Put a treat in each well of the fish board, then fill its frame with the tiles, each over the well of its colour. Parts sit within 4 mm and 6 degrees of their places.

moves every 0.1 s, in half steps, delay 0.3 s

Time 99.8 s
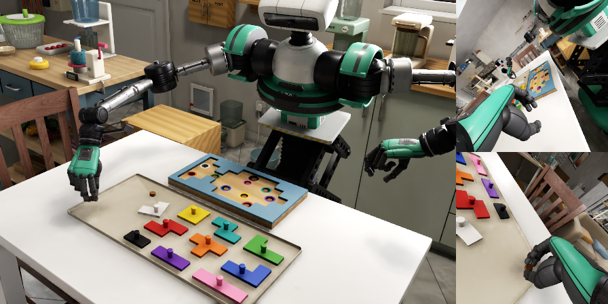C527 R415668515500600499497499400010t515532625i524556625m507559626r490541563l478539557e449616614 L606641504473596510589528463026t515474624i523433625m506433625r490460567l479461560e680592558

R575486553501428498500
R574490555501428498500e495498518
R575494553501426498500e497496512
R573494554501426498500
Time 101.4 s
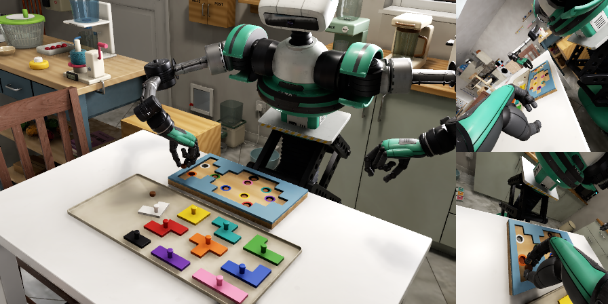C527 R475666558500600499593500536010t515532625i524556625m507559626r490541563l478539557e447618628 L605641504473596510589528463026t515474624i523433625m506433625r490460567l479461560e680592558

R502508501
hold
hold
hold
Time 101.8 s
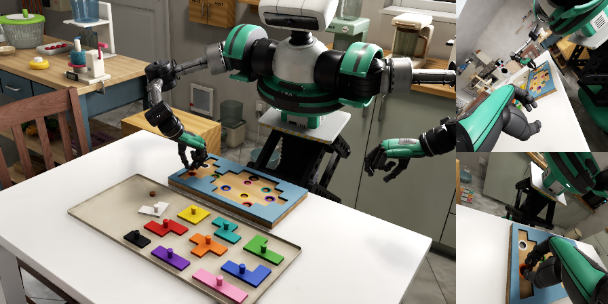C527 R479670561501600500591499542010t515532625i524556625m507559626r490541563l478539557e447620629 L605641504473596510589528463026t515474624i523433625m506433625r490460567l479461560e680591558

hold
R498504499
R497510498501498503500
R498514499
R498514499t499504499m500498499l500500499
R500512500t500501500i500499500m500499500
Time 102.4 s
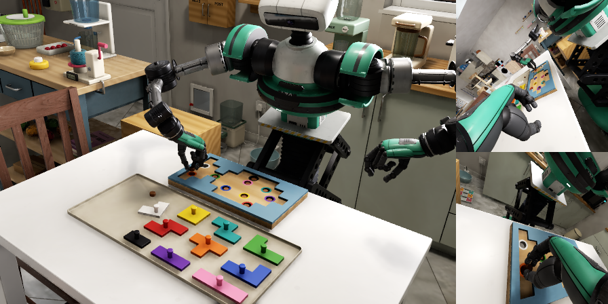C527 R479670561501600500591499542010t515532625i524556625m507559626r490541563l478539557e447620629 L606641504473596510589528463026t515474624i523433625m506433625r490460567l479461560e680591558

R500506500t500499500i500501500m500501500l500500501
R500502500t500499500i500502500m500501500l500500501
Rt500498500i500503500m500502500
Rt500498500i500503500m500503500
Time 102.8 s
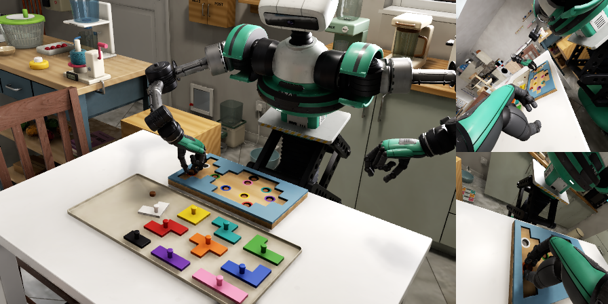C527 R479673560500600500591500542011t515532625i524556625m507560626r490541563l478539557e447621628 L606641504473596510589528463026t515474624i523433625m506433625r490460567l479461560e680591558

Rt500496500i500506500m500504500r500500501
Rt500499499i500506500m500503499r500500502l501500501
hold
Rl501500501 L497500501
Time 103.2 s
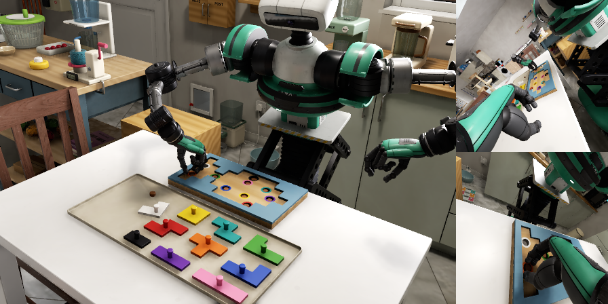C527 R479673560500600500591500542018t515529625i524560625m507564626r490541563l478539558e448621628 L606641504473596510589528463026t515474624i523433625m506433625r490460567l479461560e680591558

R500496500i499500500r500499501l500500501 L486500503
R500490500t500497500i499503500m500502500 L470500507
R500480500 L440500512499498497500
R499472502 L415500514
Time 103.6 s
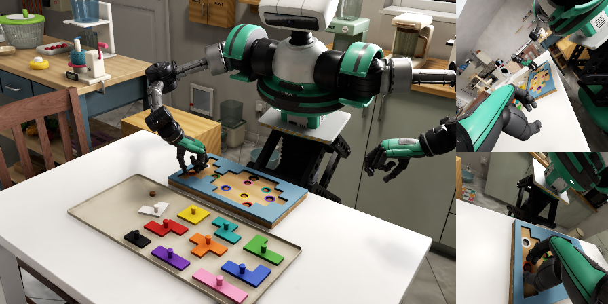C527 R479673560500600500591500542021t515529624i524564625m507565625r490541565l479539559e447621628 L605641504473596510589528463026t515474624i523433625m506433625r490460567l479461560e680591558

R496462502501504498500 L397502520498496496500
R492454505502510497500r500500501 L389504521499496494500
R486448510500520496500 L386504522497494493500
R478446516502528494500 L384506521496494495500
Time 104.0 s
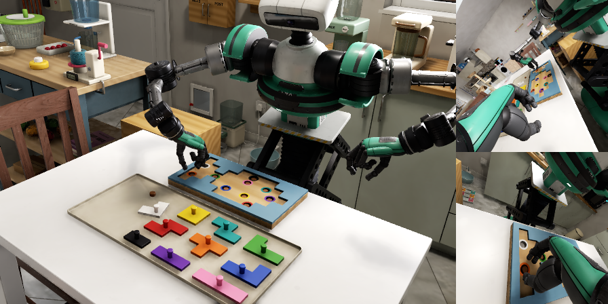C527 R478668561500600500591500542026t515526624i523567625m507567625r491540565l479539559e447620629 L589642507475597509590526464026t515474624i523433625m506433625r490460567l479461560e678592551

R472450522503532492500 L385506524496494495500
R467454526503534492500 L385508524498496496500
R462460530503534492500 L383508523498496496500
R458464532501534491500 L384510521498494496500
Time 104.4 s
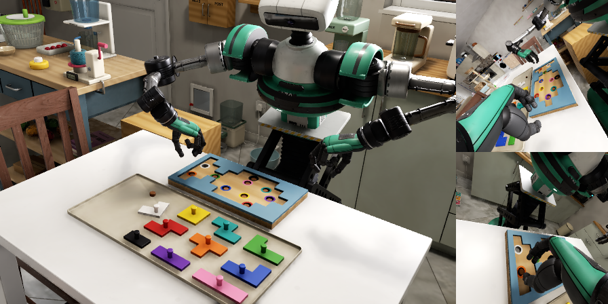C527 R475658563503600501596496528026t515526624i523567625m507567625r491540566l479539559e446617633 L569643511479598507592522467026t515474624i523433625m506433625r490460567l479461560e673595540

R457470534501534491500 L384510521497494493500e409534420
R456474536500534493500 L384512521497494493500e398526425
R453478536500534493500 L384512521496496495500e393522434
R452480538500534493500 L386514522498496496500e388520445
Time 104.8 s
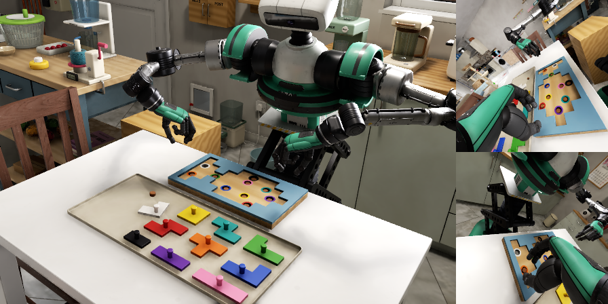C527 R468650569510600500599490504026t515526624i523567625m507567625r491540566l479539559e445612645 L546645516483598505594518470026t515474624i523433625m506433625r490460567l479461560e660603523

R452482538498534492500 L387514520498494496500e383516456
R452484541498532492500 L386514519496494495500e380510466
R452486541498532492500 L387518520497494493500e378508476
R452488541497534493500 L387520520497494493500e377506488
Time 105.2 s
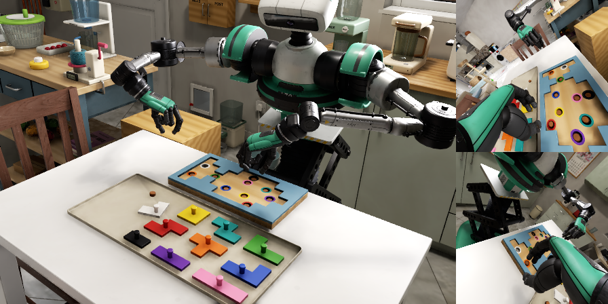C527 R458646577515599497597485480026t515526624i523567625m507567625r491540566l479539559e447607658 L522648520487599504595514472026t515474624i523433625m506433625r490460567l479461560e638608509

R451490540497534493500 L386522519496494495500e378506498
R451492540497534493500 L386522519496496495500e379504508
R452494541495534492500 L387524520498496496500e382504517
R452494541494532494500 L388526519498494496500
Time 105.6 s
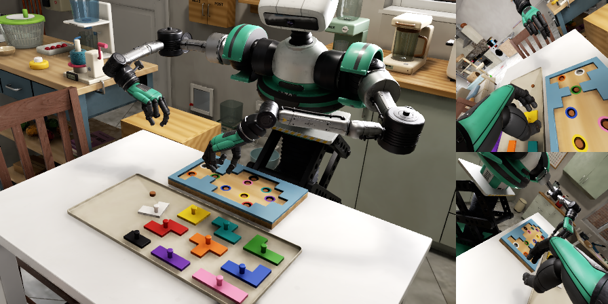C527 R448643585519598491588479458026t515526624i523567625m507567625r491540566l479539559e451600669 L499651525492600503597509475026t515474624i523433625m506433625r490460567l479461560e613610504

R457496537496526495500 L390530520496494495500
R463498531498520496500 L390534520496494495500
R469498526498512499500 L394542517498494496500
R478500519 L402548516498494496500
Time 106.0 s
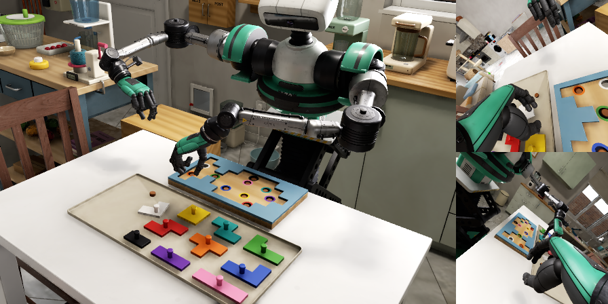C527 R438642593521596483575473440026t515526624i523567625m507567625r491540566l479539559e456593678 L476656529495600502597505478026t515474624i523433625m506433625r490460567l479461560e588611508

R484498514500502500500 L427548510
R490498508 L454546506
R494498506 L478536500
R496498502 L494522498e489502510
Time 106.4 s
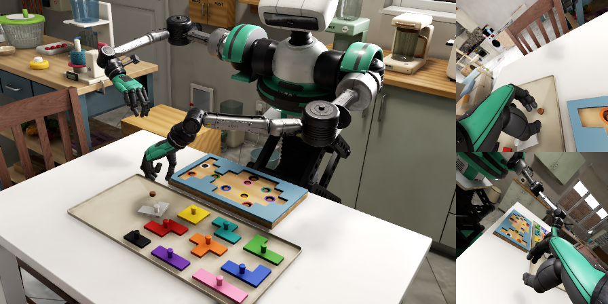C527 R433642597520596481570472435026t515526624i523567625m507567625r491540566l479539559e458591681 L456665533499600501598501481026t515474624i523433625m506433625r490460567l479461560e566614520

L499508497498500499500e496496502
L499502497e499496502
L500502500500500500500
hold
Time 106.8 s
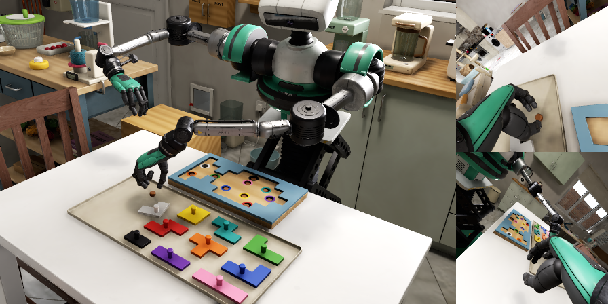C527 R431641598520596481570472434026t515526624i523567625m507567625r491540566l479539559e458591680 L451671534499600500598501482026t515474624i523433625m506433625r490460567l479461560e559616526

hold
hold
L500508500
L498516499500498500500t500498500i500502500m500502500
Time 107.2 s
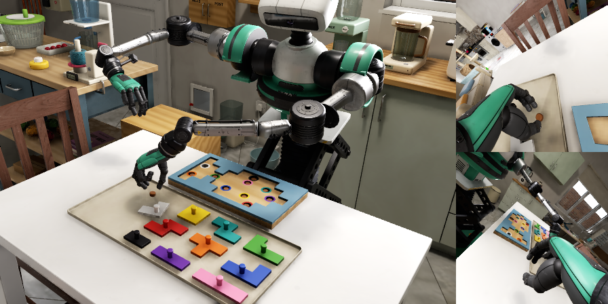C527 R431641598520596481570472434026t515526624i523567625m507567625r491540566l479539559e458591680 L451671534499600500598501482026t515474624i523433625m506433625r490460567l479461560e559616526

L498524499t500496500i500504500m500504500
L498524499i500504500
L501520498t500496500i500504500m500504500
L500512500t500497500i500504500m500504500
Lt500497500i500505500m500504500
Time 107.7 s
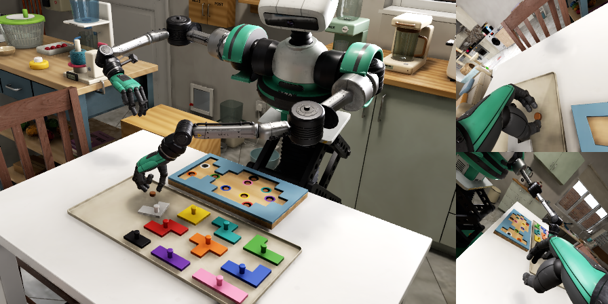C527 R431641598520596481570472434026t515526624i523567625m507567625r491540566l479539559e458591680 L451675534499600500598501483020t515471624i523436625m506435625r490460567l479461560e558618528

Lt500497500i500505500m501504500
Lt500501500i500505500m501504500
Lt500498499i500501499m500500499r500500499l500500499
Lt500497499r500500498l500499498
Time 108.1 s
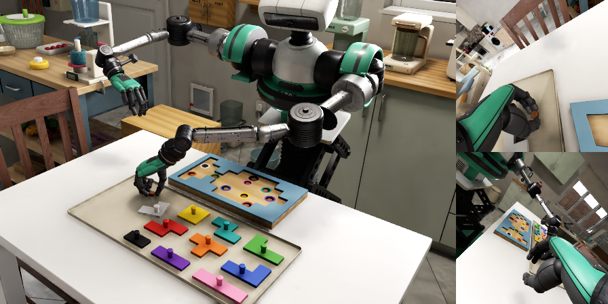C527 R431641598520596481570472434026t515526624i523567625m507567625r491540566l479539559e458591680 L451677533499600500598501482014t515468624i523440625m506439625r490460567l479461560e558619528

Lr500500497
Lm500501500l500499498
hold
L500498500
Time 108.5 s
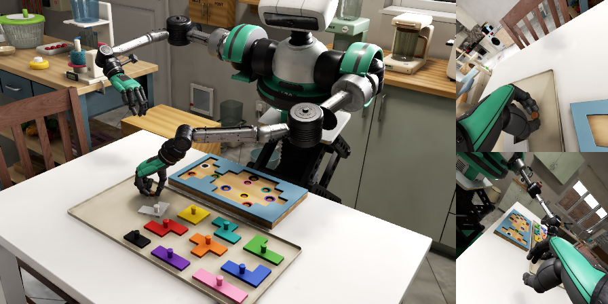C527 R431641598520596481570472434026t515526624i523567625m507567625r491540566l479539559e458591680 L451677533499600500598501482013t515469624i524442625m506440625r490460566l479461559e558619528

L500486500
L503472502500498500500t501497500r500499499
L515452517500488500500
L533442538500474500500
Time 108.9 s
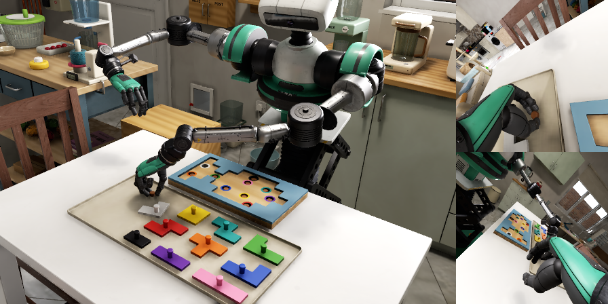C527 R431641598520596481570472434026t515526624i523567625m507567625r491540566l479539559e458591680 L451677533499600500598501482013t515468624i524441625m506440625r490460563l479460557e558619528

L552448557500456500500e542476456
L565462570501442498500e535488468
L571476579501434498500
L573484582501430498500
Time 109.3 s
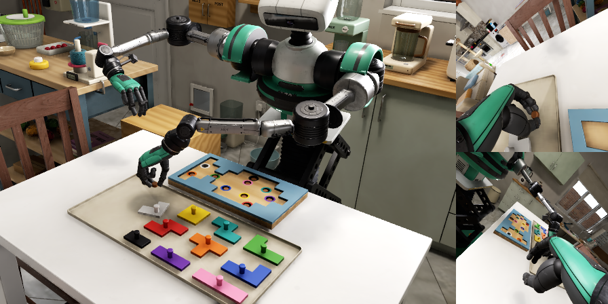C527 R431642598521596481570472434026t515526624i523567625m507567625r491540566l479539559e458591680 L454669537499600500600501491012t516468625i524441625m506440625r490459563l479460557e562614523

L575494586500430500500
L575500586498430499500e468510527
L574510585499432497500e458516540
L571518581499436497500e455526547
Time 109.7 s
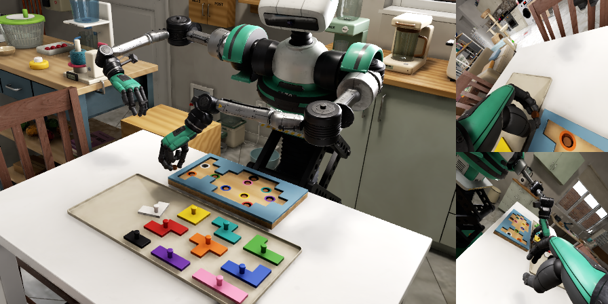C527 R431641598521596481570472434026t515526624i523567625m507567625r491540566l479539559e458591680 L468663552499600500594501534012t516468625i524441625m506440625r490459563l479460557e567613518

L558526566499454497500e469530542
L540528545499476497500
L521524523
L510520511501498498500e499524509
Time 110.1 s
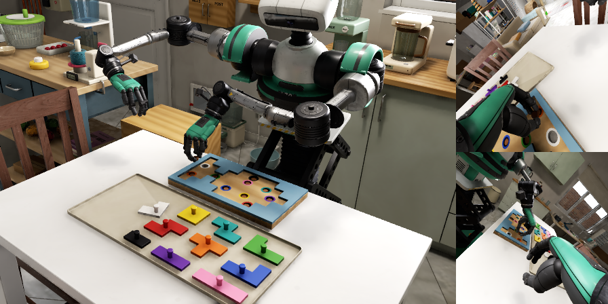C527 R431641598520596481570472434026t515526624i523567625m507567625r491540566l479539559e458591680 L483664569498600500568501574012t516468625i524441625m506440625r490459563l479460557e560616525

Le501518506
L500504500
hold
R502500501
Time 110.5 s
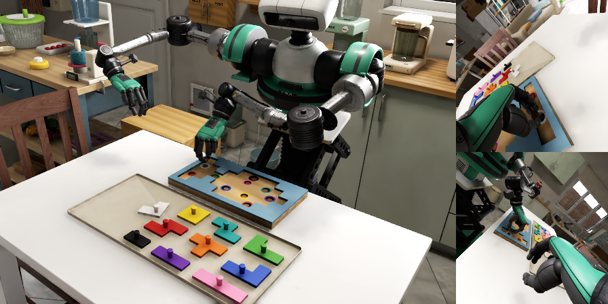C527 R431642598520596481570472434026t515526624i523567625m507567625r491540566l479539559e458592680 L489670575499600500559501581012t516468625i524441625m506440625r490459563l479460557e559622529

hold
hold
L500506500
L501510503e503520507
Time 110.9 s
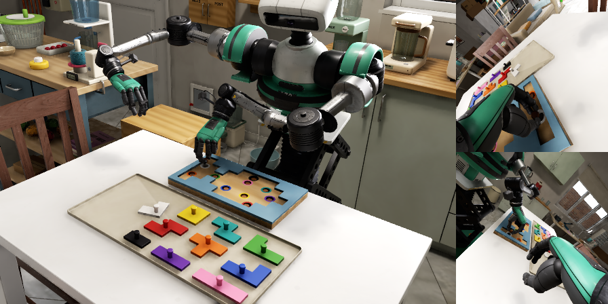C527 R431641598520596481570472434026t515526624i523567625m507567625r491540566l479539559e458591680 L489670575499600500559501581012t516468625i524441625m506440625r490459563l479460557e559622529

L501514503e506528509
L502514501499500502500t500498499i500501500e507526507
L500510500t500499500m500501500
L500508500t500501500i500499500m500499500
